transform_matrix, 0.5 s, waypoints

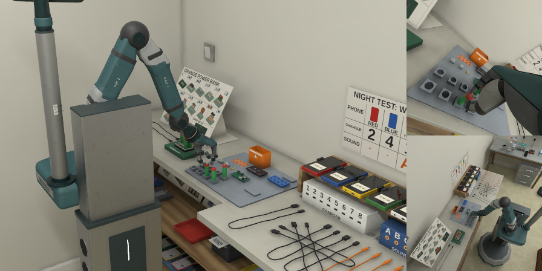R 5 -429 77, 0 -5 -100, -17 -99 5, 13, tips 15 27 124, 15 67 125, 6 43 74. Base. Camera -1553 620 960, 77 -51 -38, -55 -83 0
matrix: 0.986 -0.166 -0.004 0.005 -0.166 -0.985 -0.046 -0.429 0.003 0.046 -0.999 0.077; gripper: 0.013; thumb: 0.015 0.027 0.124; index: 0.015 0.067 0.125; middle: 0.006 0.043 0.074
base: 0.000 0.000 0.000

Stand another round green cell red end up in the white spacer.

matrix: 0.986 -0.165 -0.002 0.005 -0.165 -0.985 -0.046 -0.429 0.005 0.046 -0.999 0.077; gripper: 0.005; thumb: 0.015 0.032 0.124; index: 0.015 0.059 0.125; middle: 0.006 0.044 0.074
